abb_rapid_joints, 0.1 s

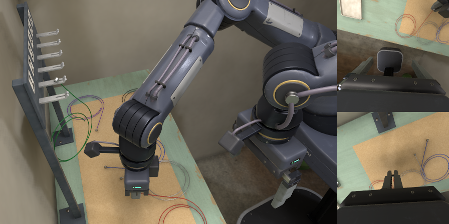R joints 7 59 24 65 -49 65 51, 629 -174 72, 9 -4 -100, -39 -92 0, 6. L joints -39 38 -6 85 -14 69 41, 445 -21 214, 0 0 -100, 0 -100 0, 110. Torso joints 527. Camera 728 180 671, -33 -64 -69, -89 46 0
T_ROB_R: MoveAbsJ [7.1,58.7,24.0,64.7,-48.6,65.2,51.0], vmax, fine, tool0;
T_ROB_R: g_MoveTo 6.0;
T_ROB_L: MoveAbsJ [-39.2,38.1,-5.9,85.3,-13.9,68.9,40.6], vmax, fine, tool0;
T_ROB_L: g_MoveTo 110.0;
Set_torso [527.1];

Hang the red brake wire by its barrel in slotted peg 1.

T_ROB_R: MoveAbsJ [5.6,51.0,24.9,70.5,-52.3,63.1,53.5], vmax, fine, tool0;
T_ROB_R: g_MoveTo 0.0;
T_ROB_L: MoveAbsJ [-39.3,38.0,-5.9,85.2,-13.8,69.1,40.6], vmax, fine, tool0;
Set_torso [526.1];
